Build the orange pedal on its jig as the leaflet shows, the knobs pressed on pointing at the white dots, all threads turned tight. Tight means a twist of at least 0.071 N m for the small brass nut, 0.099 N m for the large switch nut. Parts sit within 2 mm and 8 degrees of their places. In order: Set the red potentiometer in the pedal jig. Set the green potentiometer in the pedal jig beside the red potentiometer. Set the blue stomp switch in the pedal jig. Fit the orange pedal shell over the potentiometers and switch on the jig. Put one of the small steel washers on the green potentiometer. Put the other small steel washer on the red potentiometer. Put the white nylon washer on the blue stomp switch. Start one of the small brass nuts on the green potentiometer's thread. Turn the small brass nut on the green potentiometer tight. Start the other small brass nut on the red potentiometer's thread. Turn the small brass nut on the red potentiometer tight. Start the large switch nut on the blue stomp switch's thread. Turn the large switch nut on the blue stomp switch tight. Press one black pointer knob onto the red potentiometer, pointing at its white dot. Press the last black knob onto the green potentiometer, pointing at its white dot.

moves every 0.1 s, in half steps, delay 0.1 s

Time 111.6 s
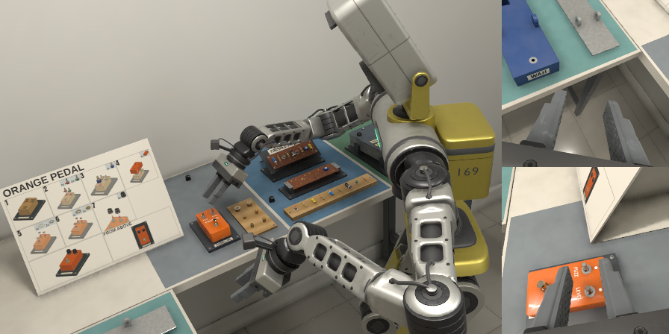C532 R437721567430562464454500589028e530706625 L461707459428567514519500598040e545664394

R572518549
R557536537500496500500
R536548522
R518550513
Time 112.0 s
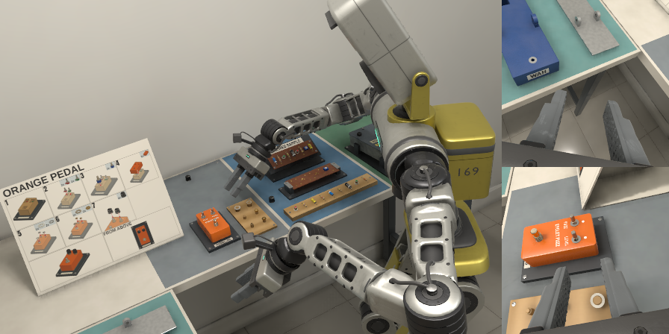C532 R450725576432562462451500587032e546701638 L461707459428567514519500598040e545664394

R506544506
R501532502
R500516500
hold
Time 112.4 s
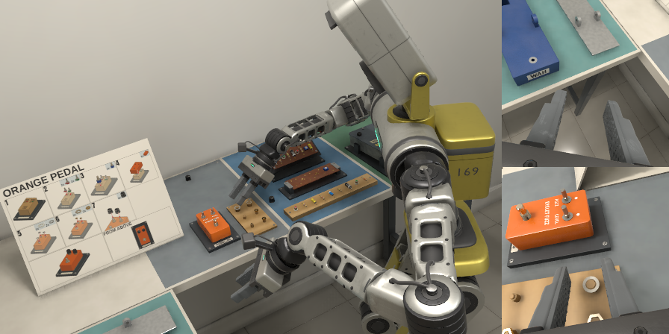C532 R453735578432563462451500587032e551703638 L461707459428567514519500598040e545664394

hold
R497510499498500501496
R497518499498500501494
R498522501
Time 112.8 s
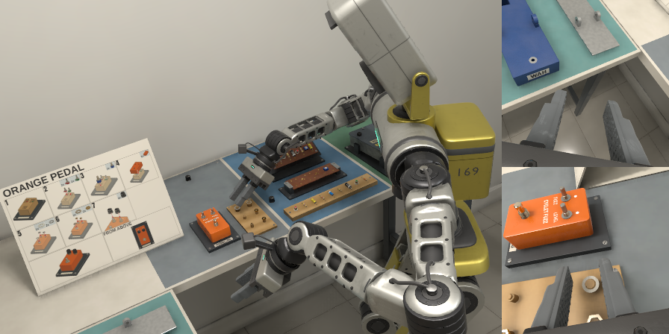C532 R452736578432562461451500587026e551703638 L461707459428567514519500598040e545664394

R500518500
R500516500500498500500
R500512500
hold
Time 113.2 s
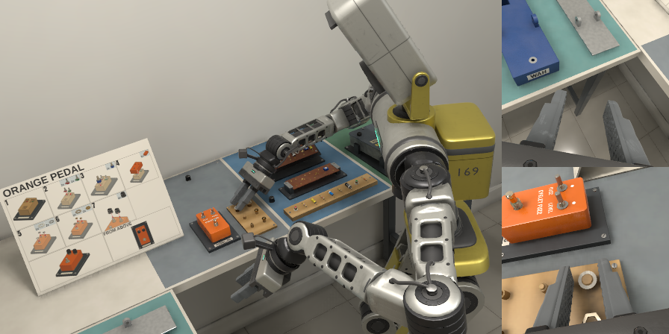C532 R452740578432562461450500587026e551705637 L461707459428567514519500598040e545664394

hold
hold
R500500500500500500493
hold
R500500500500500500493
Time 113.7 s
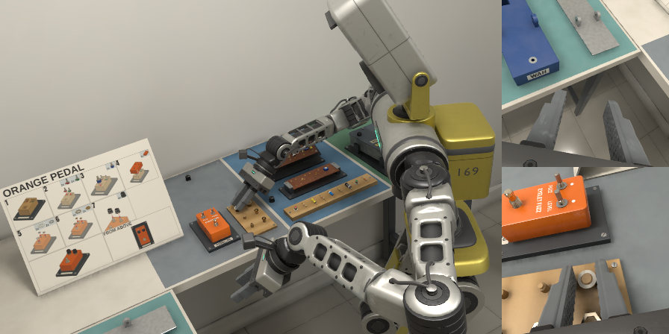C532 R452740578432562461450500587019e551705637 L461707459428567514519500598040e545664394

hold
R500500500500500500493
hold
R500500500500500500493
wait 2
R498480497
R494462490
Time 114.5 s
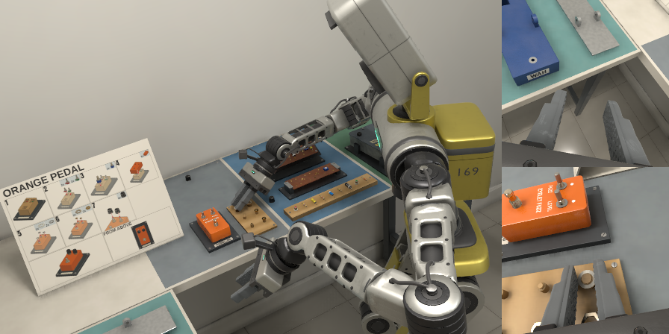C532 R452740578432562461450500587018e551705637 L461707459428567514519500598040e545664394

R484458468500496500500
R473460443500492500500
R466462432500492500500
R465464430500492500500
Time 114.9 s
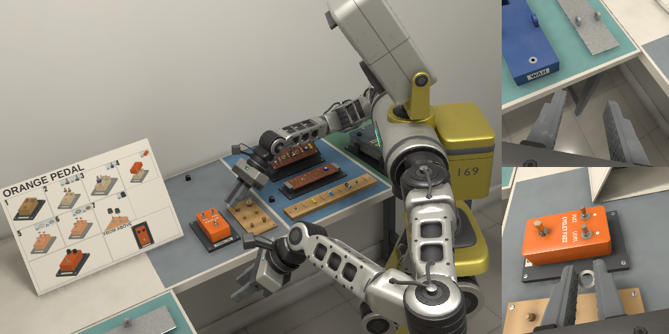C532 R448731569434562458447500585018e545706634 L461707459428567514519500598040e545664394

R471468436500492500500
R473472443500492500500
R477480453500494500500
R484488463500494500500
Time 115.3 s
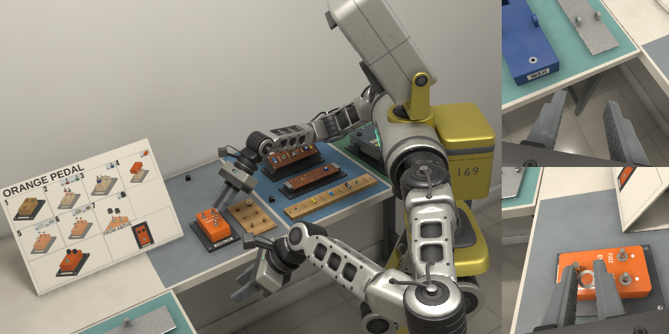C532 R441724555436562454442500581018e532708625 L461707459428567514519500598040e545664394

R490502478
R495514492
R499512498
hold
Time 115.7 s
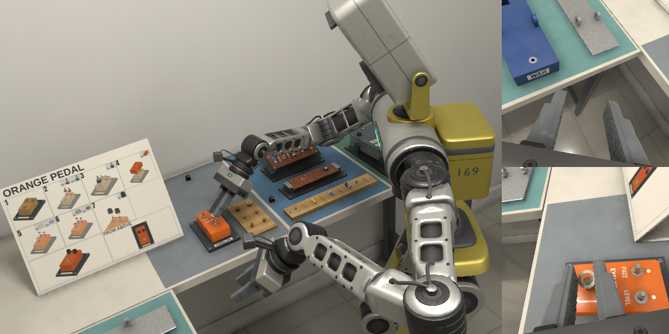C532 R439725551437562453440500580018e528709621 L461707459428567514519500598040e545664394

hold
hold
R500504500
R498506497
R497508495
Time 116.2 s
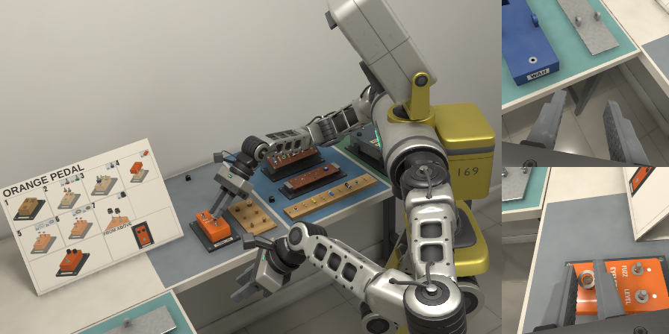C532 R439725551437562453440500580018e529709621 L461707459428567514519500598040e545664394

R498510497
R499512498
R500510500
R500510500
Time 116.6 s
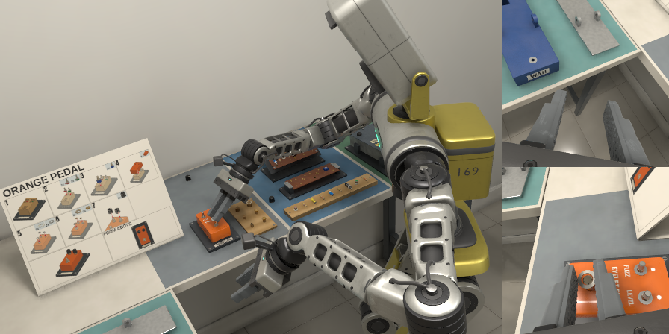C532 R439728550437562453440501580018e529710620 L461707459428567514519500598040e545664394

R500512500
R500512500
R500510500
R500510500
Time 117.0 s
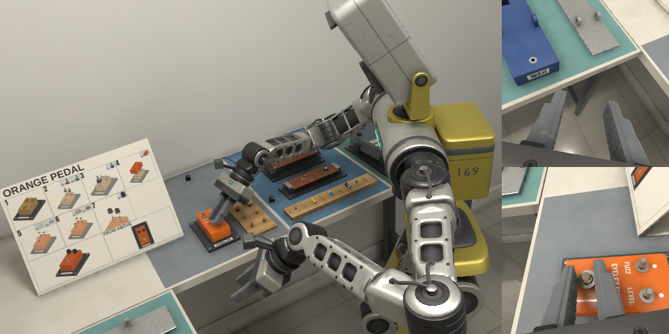C532 R439730550437562453440500580018e529711619 L461707459428567514519500598040e545664394

R500512500
R500512500
hold
hold
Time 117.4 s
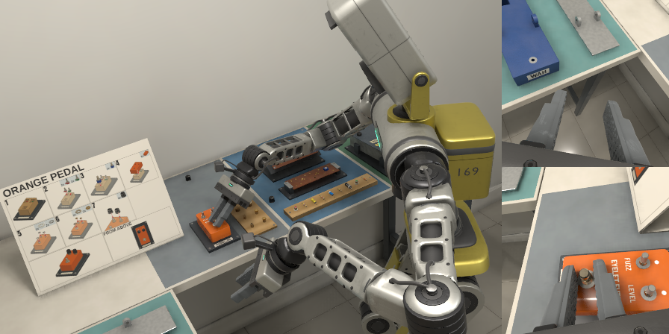C532 R439732550437562453440500580018e530712619 L461707459428567514519500598040e545664394

R500500500500500500510
R500500500500500500507
hold
hold
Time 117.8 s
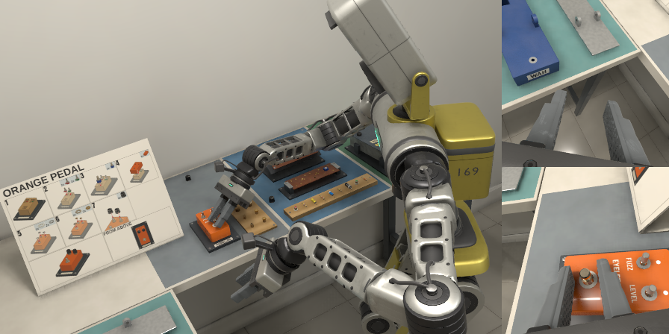C532 R439732550437562453440500580025e530712619 L461707459428567514519500598040e545664394

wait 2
R500478500
R504458502
R515450505502494496500
R529456505506484491500
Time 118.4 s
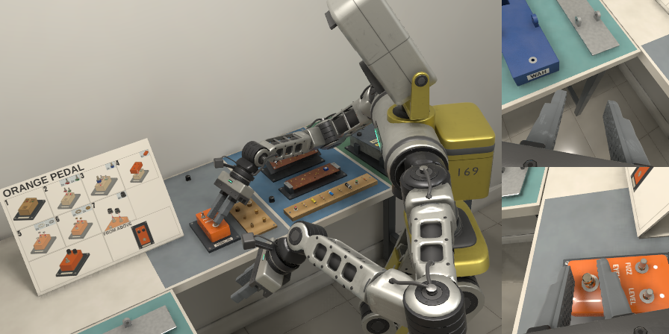C532 R439729550437562453440500580025e529710620 L461707459428567514519500598040e545664394

R531472504513468487500
R531490504521456482500
R537498505525450479500
R541500509526450481500
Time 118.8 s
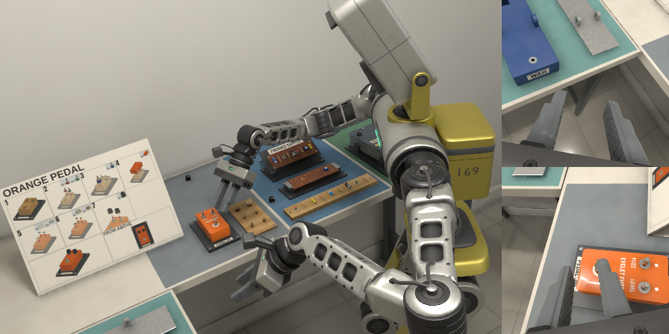C532 R446722552454572448425500566025e525702624 L461707459428567514519500598040e545664394

R545502511528450484500
R546500513529448486500
R545500514531448490500
R543500515533450493500
